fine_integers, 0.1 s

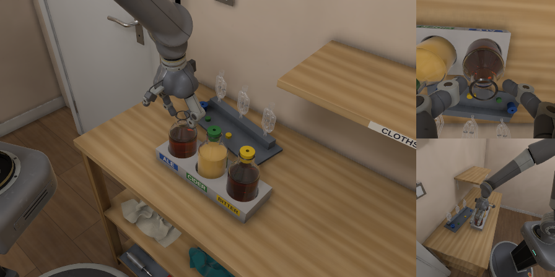R 456 -273 172, 14 -3 -99, 43 90 3, 53, tips 0 -40 176, 30 114 166, 0 36 178, -30 116 164. Base. Camera -238 -528 754, 72 18 -67, 27 -96 3
45617,-27286,17180,6719,29242,-23,5266,0,-3980,17573,3034,11375,16551,0,3616,17800,-3034,11626,16387,0,0,0

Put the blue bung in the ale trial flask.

45623,-27292,18069,6721,29244,-24,5252,0,-3937,17577,3034,12377,15823,0,3641,17793,-3034,12353,15767,-10,0,-1
